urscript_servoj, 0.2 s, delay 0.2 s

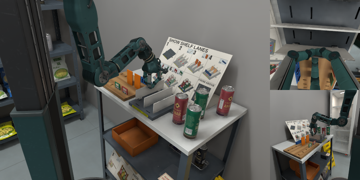R joints -44 3 108 -24 -76 -144, 377 232 82, 3 4 -100, -99 -13 -4, 0, tips 0 -6 150, 4 3 151, -10 6 152. Torso joints 833. Base. Camera 190 -748 600, 9 87 -48, 100 -9 2
servoj([-0.7755, 0.0453, 1.8922, -0.4109, -1.3201, -2.5060])
rq_move(255)
set_thumb([0.000, -0.006, 0.150])
set_index([0.004, 0.003, 0.151])
set_middle([-0.010, 0.006, 0.152])
set_torso([0.833])
set_base([0.000, 0.000, 0.0000])

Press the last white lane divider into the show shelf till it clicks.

servoj([-0.7750, 0.0409, 1.8701, -0.4135, -1.2954, -2.4946])
rq_move(165)
set_thumb([0.000, 0.026, 0.123])
set_index([-0.035, -0.019, 0.104])
set_middle([0.033, -0.019, 0.104])
set_base([0.000, 0.000, -0.0002])
